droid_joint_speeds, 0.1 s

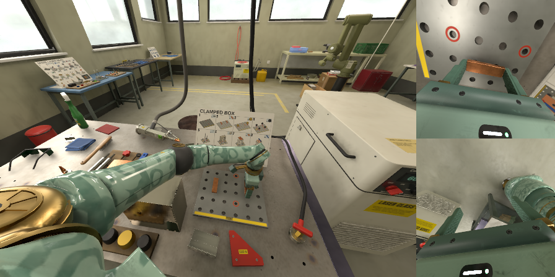R joints 49 120 -52 129 -101 84 -75, 267 -480 252, -1 0 -100, -91 42 1, 110. L joints 72 14 -79 60 -145 98 130, 568 103 38, 0 0 -100, 92 40 0, 80. Torso joints 306. Base. Head 33 37. Camera 152 47 606, 67 44 -60, 55 -84 0

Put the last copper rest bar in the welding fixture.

[0.00, 0.00, 0.00, 0.00, 0.00, 0.00, 0.00, 0.00, -0.03, -0.01, 0.00, -0.02, -0.01, -0.04, 0.01, 0.46, 0.000, 0.000, 0.000, 0.00, 0.00, 0.00]
